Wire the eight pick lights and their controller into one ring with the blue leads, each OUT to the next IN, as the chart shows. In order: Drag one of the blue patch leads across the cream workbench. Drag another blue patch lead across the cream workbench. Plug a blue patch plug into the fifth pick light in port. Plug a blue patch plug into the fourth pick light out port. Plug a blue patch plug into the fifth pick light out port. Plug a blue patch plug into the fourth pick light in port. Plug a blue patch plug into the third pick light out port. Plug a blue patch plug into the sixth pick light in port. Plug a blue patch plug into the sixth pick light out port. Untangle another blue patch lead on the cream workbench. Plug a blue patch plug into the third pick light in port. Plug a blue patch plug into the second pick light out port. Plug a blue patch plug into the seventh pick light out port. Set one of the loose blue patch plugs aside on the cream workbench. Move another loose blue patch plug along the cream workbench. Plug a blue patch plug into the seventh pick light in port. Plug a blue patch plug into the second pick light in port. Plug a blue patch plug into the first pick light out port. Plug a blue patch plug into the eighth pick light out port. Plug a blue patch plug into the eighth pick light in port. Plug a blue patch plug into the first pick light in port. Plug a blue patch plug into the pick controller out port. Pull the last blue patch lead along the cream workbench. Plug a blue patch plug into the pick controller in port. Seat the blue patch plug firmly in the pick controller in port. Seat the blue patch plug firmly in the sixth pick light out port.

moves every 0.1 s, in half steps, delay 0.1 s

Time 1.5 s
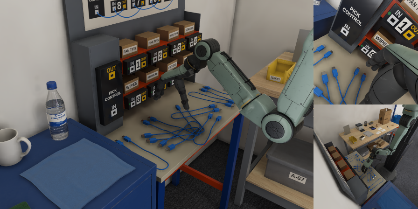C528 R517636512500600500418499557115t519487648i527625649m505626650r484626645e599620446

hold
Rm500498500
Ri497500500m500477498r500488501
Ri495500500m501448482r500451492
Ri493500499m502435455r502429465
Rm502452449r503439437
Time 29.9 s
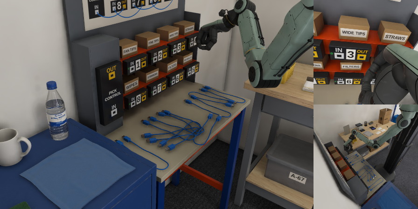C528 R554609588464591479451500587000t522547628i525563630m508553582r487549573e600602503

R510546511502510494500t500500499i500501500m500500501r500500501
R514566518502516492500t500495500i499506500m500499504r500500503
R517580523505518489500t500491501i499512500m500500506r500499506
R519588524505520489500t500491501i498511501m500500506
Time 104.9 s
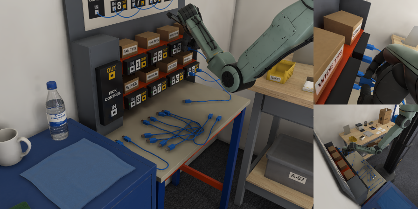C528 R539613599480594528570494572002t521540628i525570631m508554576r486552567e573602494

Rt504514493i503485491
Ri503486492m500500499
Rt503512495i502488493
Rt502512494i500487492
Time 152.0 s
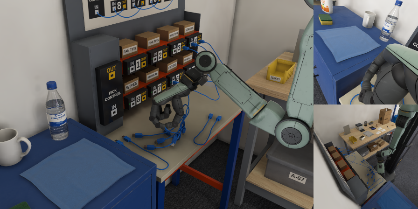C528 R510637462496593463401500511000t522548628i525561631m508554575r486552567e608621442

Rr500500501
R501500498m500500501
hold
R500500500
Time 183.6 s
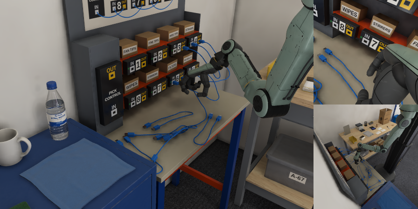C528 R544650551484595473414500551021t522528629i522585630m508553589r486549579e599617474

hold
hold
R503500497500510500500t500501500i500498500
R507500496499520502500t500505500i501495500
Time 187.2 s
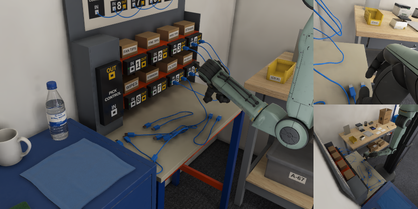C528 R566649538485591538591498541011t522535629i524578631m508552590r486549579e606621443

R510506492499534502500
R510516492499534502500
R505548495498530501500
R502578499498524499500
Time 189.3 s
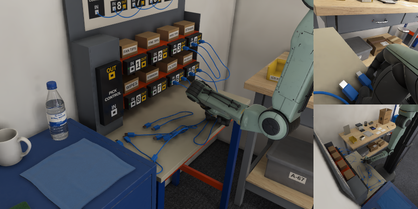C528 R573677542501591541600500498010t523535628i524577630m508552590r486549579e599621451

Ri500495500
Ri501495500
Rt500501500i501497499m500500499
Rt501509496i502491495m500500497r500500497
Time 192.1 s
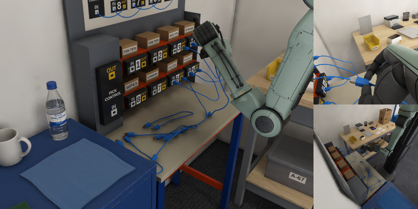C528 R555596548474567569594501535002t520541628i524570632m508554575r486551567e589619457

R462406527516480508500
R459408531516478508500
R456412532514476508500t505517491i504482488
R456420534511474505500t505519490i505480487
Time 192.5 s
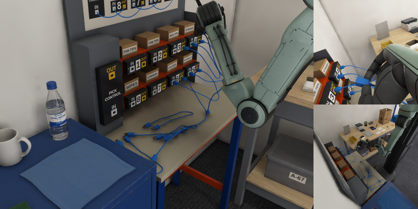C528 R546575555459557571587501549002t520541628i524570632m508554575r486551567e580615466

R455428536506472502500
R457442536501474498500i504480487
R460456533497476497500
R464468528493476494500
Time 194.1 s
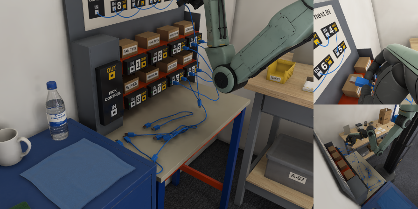C528 R527555569439564547562500579002t520540629i524569632m508554575r486552567e566601490

hold
hold
hold
hold
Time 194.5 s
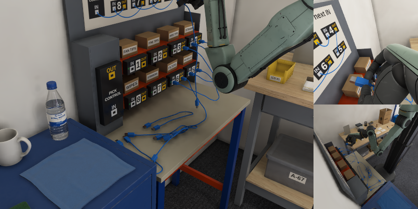C528 R527555569439564547562500579002t520540629i524569632m508554575r486552567e566601490

hold
hold
hold
hold
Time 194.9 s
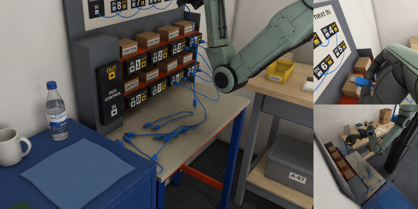C528 R527555569439564547562500579003t520540629i524569632m508554575r486552567e566601490

hold
Rt501509496
hold
hold
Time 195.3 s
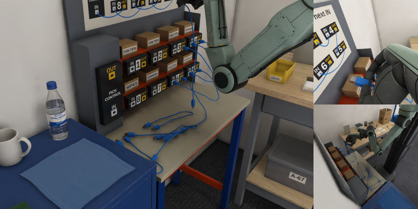C528 R527555569439564547562500579002t520540628i524569632m508554575r486552567e566601490

hold
hold
hold
hold
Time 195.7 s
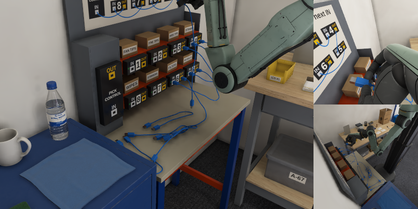C528 R527555569439564547562500579002t520540628i524569632m508554575r486552567e566601490

hold
hold
hold
hold
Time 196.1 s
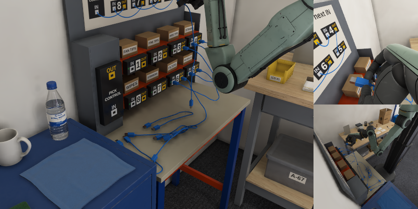C528 R527555569439564547562500579002t520540628i524569632m508554575r486552567e566601490

hold
hold
hold
hold
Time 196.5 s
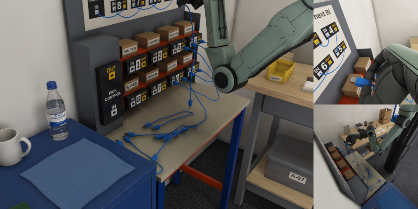C528 R527555569439564547562500579002t520540628i524569632m508554575r486552567e566601490

hold
hold
hold
hold
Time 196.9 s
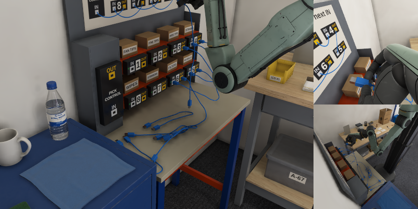C528 R527555569439564547562500579002t520540628i524569632m508554575r486552567e566601490

hold
hold
hold
hold
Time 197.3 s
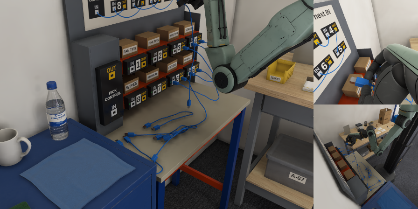C528 R527555569439564547562500579002t520540628i524569632m508554575r486552567e566601490

hold
Rt500509496
hold
hold
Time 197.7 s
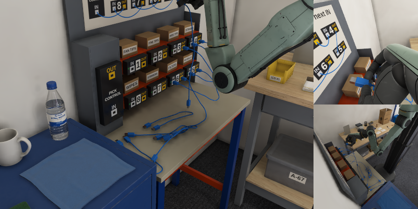C528 R527555569439564547562500579002t519540628i524569632m508554575r486552567e566601490

hold
hold
hold
hold
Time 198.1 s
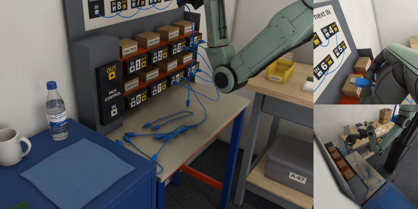C528 R527555569439564547562500579002t518540628i524569632m508554575r486552567e566601490

R490502506
R482504514
R479502515
R479502515
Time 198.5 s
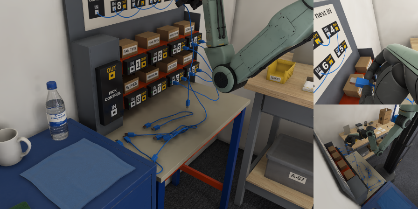C528 R524555571439564547562500579002t518540628i524569632m508554575r486552567e565600491

R479502515
R481502516
R481502516
R479504515
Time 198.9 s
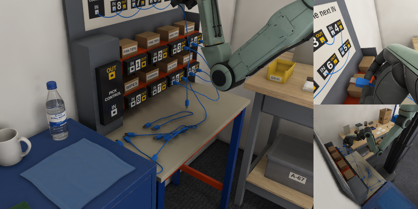C528 R520556574439564547562500579002t518540628i524569632m508554575r486552567e563598492

R479504515
R482504514
R484516512
R487528509
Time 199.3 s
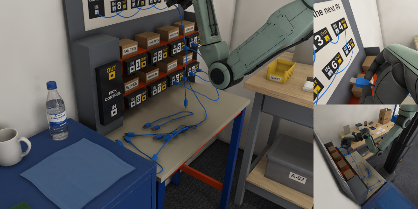C528 R515557577439564547562500579002t518540628i524569632m508554575r486552567e563598492

R499544502500502500500
R517554490499506498500
R542556474497512497500
R562554462497518497500
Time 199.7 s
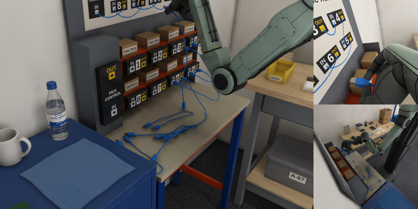C528 R517567577442565549564500577002t518540628i524569632m508554575r486552567e568604485

R573554457495520497500i502488493
R578556454493522494500t502511495i503487491
R578556456493522494500t502513494i503485490
R576556456493522494500t503515493i504483489
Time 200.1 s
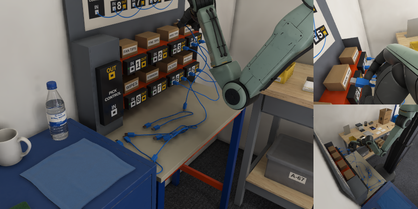C528 R534580567451568554575501566002t519540628i524569631m508554575r486552567e577612474

R575556458493522494500t503517492i504482488
R578556456493522494500t503519491i504480487
R578554456493522494500
R577556458493522494500
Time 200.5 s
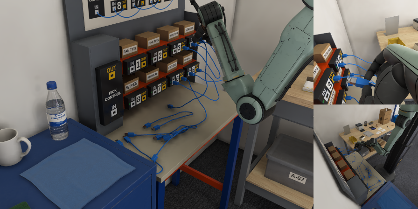C528 R551592558463572558585501553002t519540628i525569631m508554575r486552567e588618462

R572564463491518494500
R563574471489512493500
R547586486488500491500
R531594502486488490500
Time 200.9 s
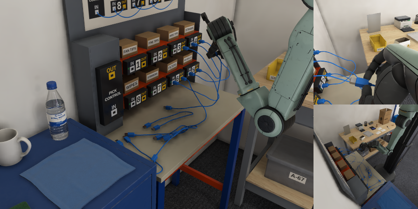C528 R566607550472577557590500544002t519540628i526569632m508554575r486552567e600621450

R510590517484480490500
R488578530484474490500
R461544546486470490500
R441508559488470491500
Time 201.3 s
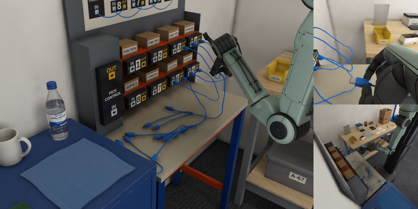C528 R567626554470586542581499558002t519540628i526569632m508554576r486552567e602621449

R430476562489474493500
R424458561493478494500
R425452559495480495500
R427454555495484495500
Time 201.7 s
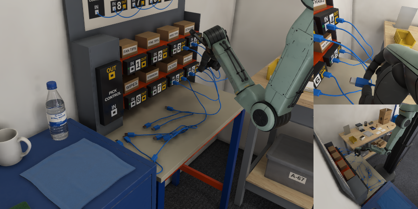C528 R551621568468590530569500573002t519540628i526569632m508554576r486552567e590617467

R432464552497488497500
R438476548498492499500
R448486540
R459492531
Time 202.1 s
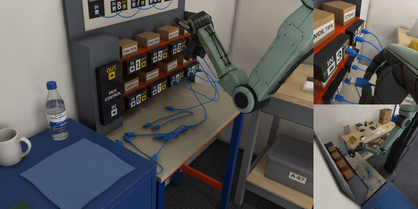C528 R537615579468591525563500578002t519540628i526569632m508554576r486552567e579611480

R477496517
hold
Rt503517491i502482488
Rt503513494i502486491m500500499r500500499
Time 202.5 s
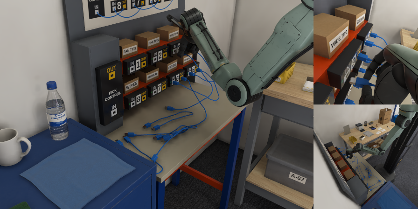C528 R532614582468591525563500578002t519540628i526569632m508554576r486552567e577609482

Rt502508497i501490494
Ri499491494
Ri498491495
Rm500500501r500500501
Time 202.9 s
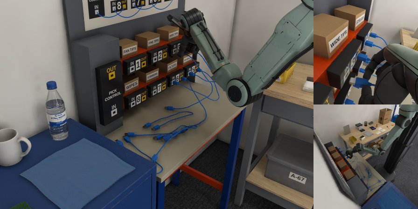C528 R532614582468591526563500578002t519540628i525569631m508554575r486552566e577609482

Ri502490494
hold
hold
hold
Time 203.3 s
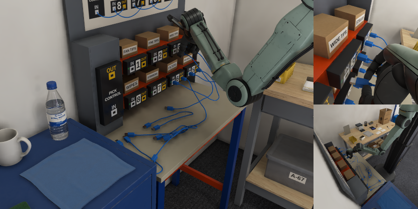C528 R532614582468591526563500578002t519540628i525569631m508554576r486552567e578609482

R499498502500502500500
R498498501502506499500
R498498501502510499500
R496498501502510499500
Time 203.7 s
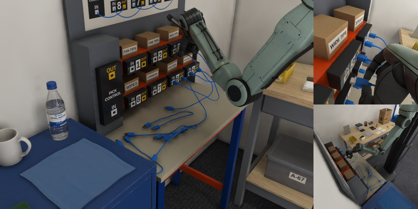C528 R532614582469591528565499576002t519540628i526569631m508554576r486552567e576609482

R498498501502508499500
R498498501501508498500
R497498503500510500500
R497500503502508499500
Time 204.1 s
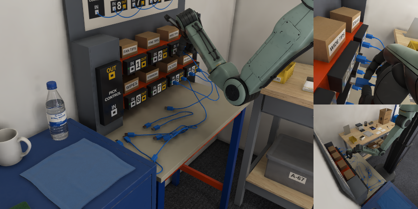C528 R532613583472591531570498571002t519540628i526569631m508554576r486552567e574608483

R495498503502506499500
R493498504500504500500
R492500508
R492500508
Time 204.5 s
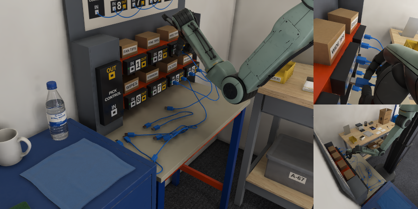C528 R531613584474591532573497568002t519540628i526569631m508554576r486552567e573607484

R493498504
Rt502509496i501489494
R498500501t503511495i501487492
Rt503513494i502486491
